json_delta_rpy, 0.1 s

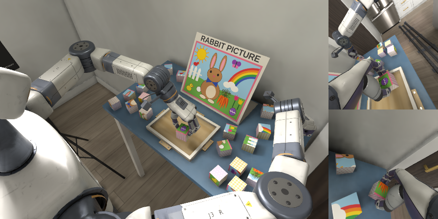R 760 -357 896, 0 -1 -100, 91 -42 0, 54, tips 15 13 124, 24 81 125, 6 81 125, -10 40 66, -22 39 60. L 480 -58 957, 0 0 -100, -21 98 0, 40, tips 15 -19 124, 24 -74 125, 7 -74 125, -10 -42 56, -22 -42 51. Base. Camera 127 -376 1588, 44 52 -73, 69 -72 -10

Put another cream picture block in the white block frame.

{"left": {"position": {"x": -1.4, "y": -4.0, "z": -8.4}, "rotation": {"roll": -0.2, "pitch": 0.2, "yaw": -2.9}, "grip": 0.26}}
